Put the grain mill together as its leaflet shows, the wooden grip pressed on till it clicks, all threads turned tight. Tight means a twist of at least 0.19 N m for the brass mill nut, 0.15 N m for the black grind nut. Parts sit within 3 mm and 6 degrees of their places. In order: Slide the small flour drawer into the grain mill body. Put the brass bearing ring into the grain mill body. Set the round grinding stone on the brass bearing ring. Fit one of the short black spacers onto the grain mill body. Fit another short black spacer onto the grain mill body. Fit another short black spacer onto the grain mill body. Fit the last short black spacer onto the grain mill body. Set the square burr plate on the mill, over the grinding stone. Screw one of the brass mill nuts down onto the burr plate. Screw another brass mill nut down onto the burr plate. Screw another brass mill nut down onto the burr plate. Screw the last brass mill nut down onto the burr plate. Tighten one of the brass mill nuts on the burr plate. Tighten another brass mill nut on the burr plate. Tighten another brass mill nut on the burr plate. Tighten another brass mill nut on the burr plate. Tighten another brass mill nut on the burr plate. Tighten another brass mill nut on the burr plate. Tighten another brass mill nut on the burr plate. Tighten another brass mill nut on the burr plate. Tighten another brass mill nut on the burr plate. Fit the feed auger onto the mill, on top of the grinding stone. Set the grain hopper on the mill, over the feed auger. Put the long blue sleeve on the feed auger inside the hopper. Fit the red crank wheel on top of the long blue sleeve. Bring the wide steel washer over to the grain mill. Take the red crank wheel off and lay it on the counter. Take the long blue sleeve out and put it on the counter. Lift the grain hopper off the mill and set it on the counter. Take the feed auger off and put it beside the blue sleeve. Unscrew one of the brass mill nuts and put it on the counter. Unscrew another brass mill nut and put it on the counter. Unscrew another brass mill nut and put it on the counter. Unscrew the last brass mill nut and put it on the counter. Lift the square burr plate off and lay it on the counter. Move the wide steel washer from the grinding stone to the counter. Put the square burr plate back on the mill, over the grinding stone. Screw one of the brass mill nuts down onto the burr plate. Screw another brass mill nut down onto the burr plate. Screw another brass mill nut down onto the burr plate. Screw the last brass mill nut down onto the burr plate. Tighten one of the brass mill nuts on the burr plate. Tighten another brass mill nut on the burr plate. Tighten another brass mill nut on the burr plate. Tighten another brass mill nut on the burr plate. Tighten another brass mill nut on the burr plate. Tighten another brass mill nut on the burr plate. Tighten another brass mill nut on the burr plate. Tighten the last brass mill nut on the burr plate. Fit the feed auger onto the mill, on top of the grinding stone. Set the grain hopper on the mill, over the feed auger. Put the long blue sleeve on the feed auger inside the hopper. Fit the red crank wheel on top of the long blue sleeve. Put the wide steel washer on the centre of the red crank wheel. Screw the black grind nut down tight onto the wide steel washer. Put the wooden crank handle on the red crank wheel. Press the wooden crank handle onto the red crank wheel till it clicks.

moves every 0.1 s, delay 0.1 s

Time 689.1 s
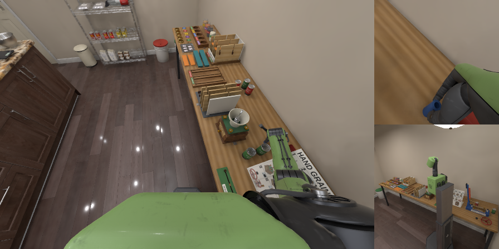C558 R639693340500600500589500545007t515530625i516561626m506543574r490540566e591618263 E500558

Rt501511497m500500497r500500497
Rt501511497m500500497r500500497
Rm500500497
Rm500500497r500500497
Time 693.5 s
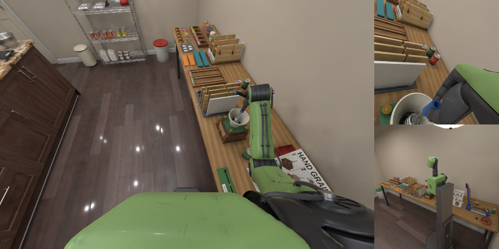C558 R581633360500600500555500584006t516532624i516560625m507545563r490543555e574621275 E500558

R501518499504509506500
R501521499505510507500
R501523499506510507500
R501523498506509507500
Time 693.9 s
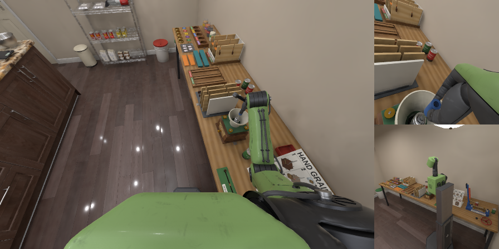C558 R581641360491599507566500575006t516532624i516560625m507545563r490543555e574623271 E500558

R500521498505507505500
R500519499504504503500
R499512499
R499505500
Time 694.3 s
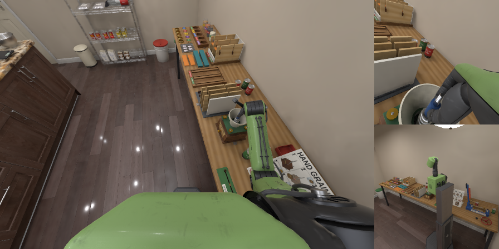C558 R581650360486598515572500570006t516532624i516560625m507545563r490543555e575626265 E500558

R499500500500500500500
hold
Rt500508498i501491498
Rt500503499i500497499
Rt500499500i500501500
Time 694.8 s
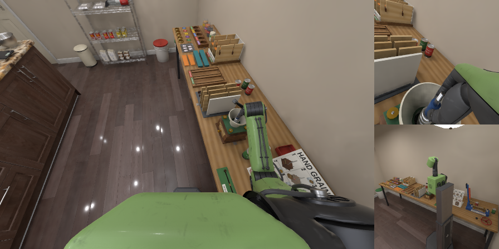C558 R581650360486598515572500570006t516532624i515561626m507545563r490543555e574626264 E500558

R499498500t500498500i500502500
R500495500t501497500i500503500
R500487500500501500500t501495500i500503500
R500478500500502500500t500494500i500507499m500499505r500498504
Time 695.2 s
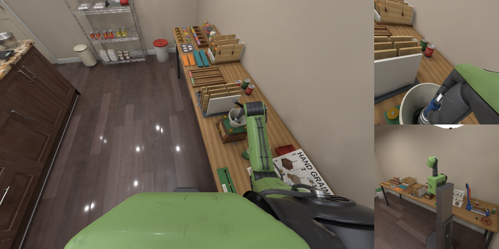C558 R581649360486598515572500570009t516530624i515563626m507545563r490543555e575626265 E500558

R500468500500503500500t499495500m500499504r500497506
R500461500500504500500i500504500m500498508r500498508
R500461500500504500500m500500506
R500466500499503500500m500500506r500500504
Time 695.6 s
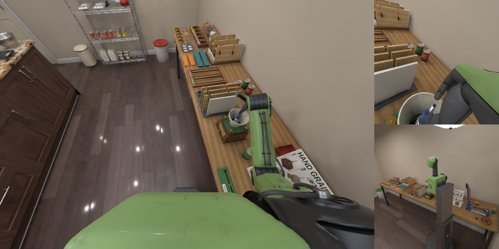C558 R581637360486598516575500567018t516524624i515570625m507543568r490540561e576624270 E500558

R500479500t499500500m500500502
Rm500500502r500500502
R500500500500500500500
hold
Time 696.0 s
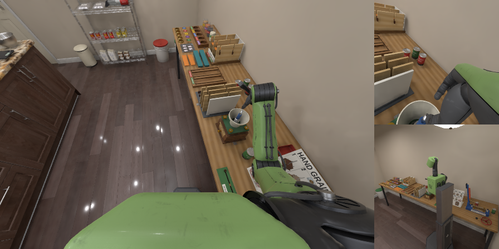C558 R581627360487598515576500565018t515524624i515570626m507543573r490540566e577621274 E500558

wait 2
Rt500499500i500502500m499500501
Rt500491502i501510502m499501512
Rt500479502i503522502m498514534
Rt500470500i507529499m498544547
Rt500473497i506523497m500557537
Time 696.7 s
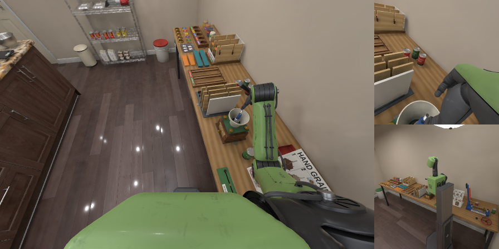C558 R581627360487598516576500564034t515514626i516582628m506544589r490541566e577621274 E500558

Ri505513497m502544516
Rm502526502
hold
hold
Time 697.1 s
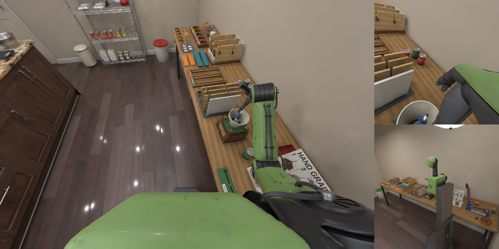C558 R581627360487598516576500564096t515488623i523605625m506601626r490541566e577621274 E500558

R499484500500501500500t500501500m500501500
R498471499t500501500
R490477493499497499500
R480497485498492498500
